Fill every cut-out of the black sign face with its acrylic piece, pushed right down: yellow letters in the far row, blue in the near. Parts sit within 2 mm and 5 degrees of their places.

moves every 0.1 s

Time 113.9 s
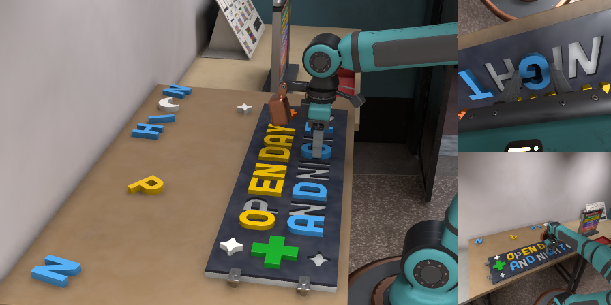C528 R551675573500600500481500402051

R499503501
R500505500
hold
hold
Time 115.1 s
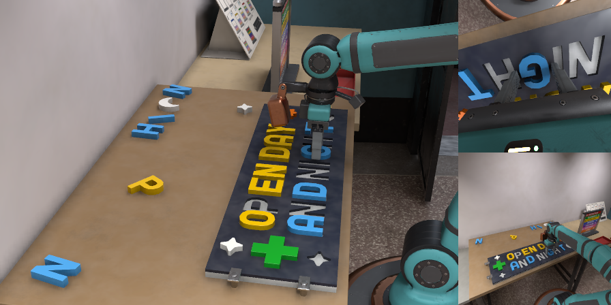C528 R551675573500600500481500402060

R494475507500504501500
R485476517500509501524
R474480528500515502500
R462487541501522502500
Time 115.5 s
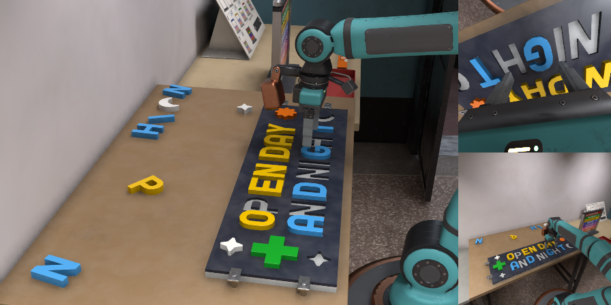C528 R545668579498600500470499405084

R453493550501527502500
R448497557502530502500
R445499560502532503500
R444500561503533503500
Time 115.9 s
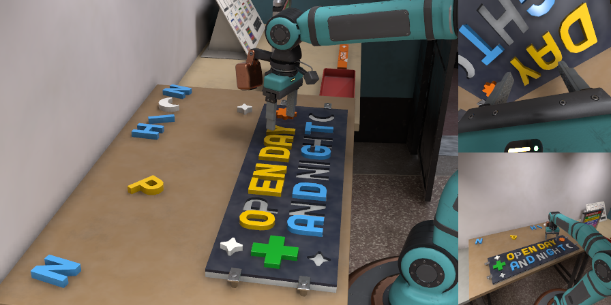C528 R528666597496600502440499420084

R444500561503533503500
R444500561504533503500
R444499561504533502500
R444499560504533502500
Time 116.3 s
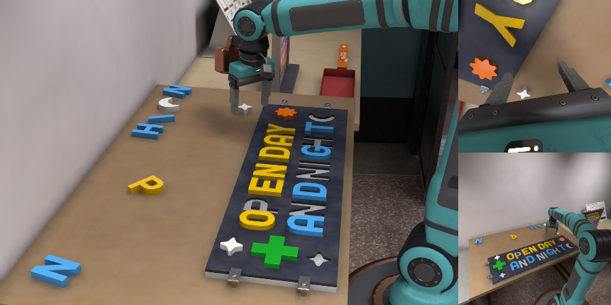C528 R510666617496600507415500448084

R444500560504532502500
R444500560504532501500
R444499560505532501500
R444499560505533501500
